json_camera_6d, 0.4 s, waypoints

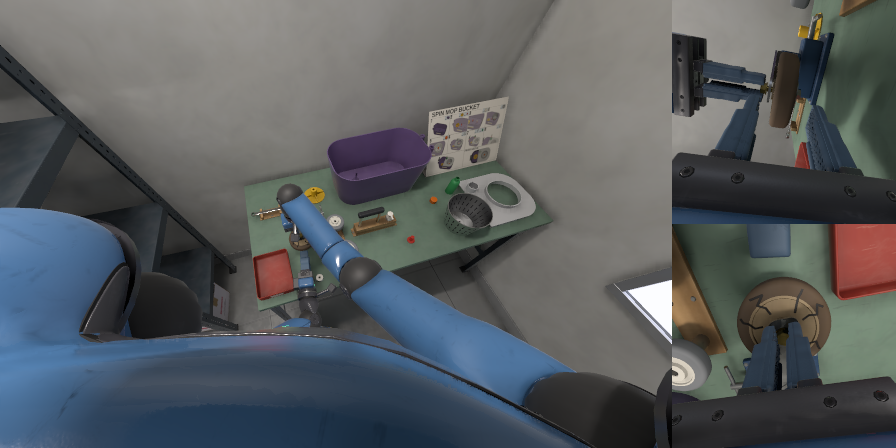R -133 37 843, 1 53 85, -96 24 -14, 12. L -115 125 833, -14 -84 52, 0 53 85, 47. Base. Camera 853, 0 -52 -85
{"right": {"position": [-0.133, 0.037, 0.843], "rotation": [0.281, 0.815, -0.507, -0.960, 0.241, -0.144], "gripper": 0.012}, "left": {"position": [-0.115, 0.125, 0.833], "rotation": [0.990, -0.117, 0.072, 0.000, 0.526, 0.851], "gripper": 0.047}, "base": [0.000, 0.000, 0.000]}

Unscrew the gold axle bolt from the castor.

{"right": {"position": [-0.134, 0.036, 0.843], "rotation": [0.928, 0.319, -0.195, -0.373, 0.792, -0.484], "gripper": 0.000}, "left": {"position": [-0.115, 0.124, 0.834], "rotation": [0.990, -0.117, 0.072, 0.000, 0.526, 0.850], "gripper": 0.047}, "base": [0.000, 0.000, 0.000]}
